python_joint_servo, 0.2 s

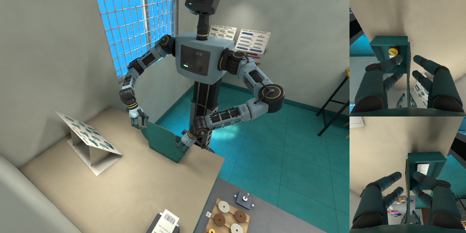R joints 45 40 -59 94 74 -76 -141, 475 -118 1001, -1 37 -93, -100 -6 -1, 21, tips 18 -20 131, 19 18 130, -19 18 130, -19 -18 130. L joints 80 58 -107 106 92 -49 -131, 445 175 1002, 5 -37 -93, 99 11 1, 20, tips 19 19 130, 19 -17 130, -19 -18 130, -19 18 130. Torso joints 880. Base. Camera 900 484 1711, -58 -47 -67, -63 78 0
right.servo_j([0.786, 0.701, -1.027, 1.634, 1.288, -1.327, -2.468])
right.gripper.move(0.021)
right.move_thumb(0.018, -0.020, 0.131)
right.move_index(0.019, 0.018, 0.130)
right.move_middle(-0.019, 0.018, 0.130)
right.move_ring(-0.019, -0.018, 0.130)
left.servo_j([1.399, 1.018, -1.868, 1.847, 1.605, -0.854, -2.281])
left.gripper.move(0.020)
left.move_thumb(0.019, 0.019, 0.130)
left.move_index(0.019, -0.017, 0.130)
left.move_middle(-0.019, -0.018, 0.130)
left.move_ring(-0.019, 0.018, 0.130)
torso.move(0.880)
base.move(0.000, 0.000, 0.000)

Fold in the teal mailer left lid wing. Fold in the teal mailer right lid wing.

right.servo_j([0.766, 0.666, -1.048, 1.592, 1.258, -1.290, -2.478])
right.gripper.move(0.008)
right.move_thumb(0.018, -0.013, 0.129)
right.move_index(0.019, 0.007, 0.127)
right.move_middle(-0.019, 0.007, 0.127)
right.move_ring(-0.019, -0.007, 0.127)
left.servo_j([1.360, 0.974, -1.876, 1.807, 1.578, -0.814, -2.269])
left.gripper.move(0.014)
left.move_thumb(0.019, 0.016, 0.131)
left.move_index(0.019, -0.014, 0.131)
left.move_middle(-0.019, -0.016, 0.131)
left.move_ring(-0.019, 0.016, 0.131)
